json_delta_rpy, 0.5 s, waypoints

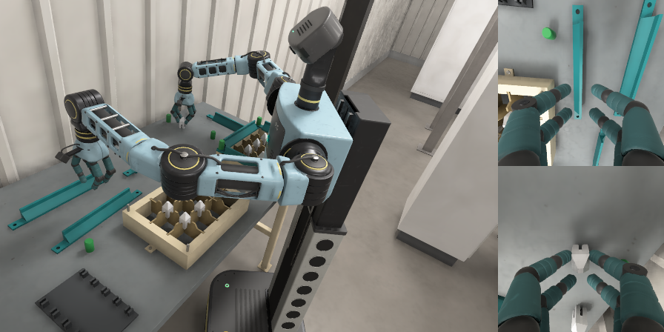R 430 -525 38, 0 0 -100, 99 -14 0, 19, tips 19 -18 131, 19 17 131, -19 16 130, -19 -14 130. L 600 85 150, 0 0 -100, 86 -50 0, 25, tips 19 20 131, 19 -20 131, -19 -20 131, -19 19 131. Base. Camera 302 798 760, -13 -81 -57, -98 4 17

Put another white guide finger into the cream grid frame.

{"right": {"position": {"x": -2.4, "y": 19.1, "z": 67.9}, "rotation": {"roll": 0.0, "pitch": -0.1, "yaw": -1.2}, "grip": 0.03, "thumb": {"thumb_x": 0.0, "thumb_y": 9.2, "thumb_z": -2.9}, "index": {"index_x": 0.0, "index_y": -14.8, "index_z": -5.7}, "middle": {"middle_x": 0.0, "middle_y": -11.5, "middle_z": -4.5}, "ring": {"ring_x": 0.0, "ring_y": 11.4, "ring_z": -3.7}}, "left": {"position": {"x": -0.1, "y": -0.1, "z": 0.1}, "rotation": {"roll": -0.1, "pitch": 0.0, "yaw": 0.0}, "index": {"index_x": 0.0, "index_y": -0.5, "index_z": 0.4}, "middle": {"middle_x": 0.0, "middle_y": -0.3, "middle_z": 0.1}, "ring": {"ring_x": 0.0, "ring_y": -0.1, "ring_z": 0.2}}, "base": {"forward": 0.1, "left": -0.2, "turn_left": 0.0}}
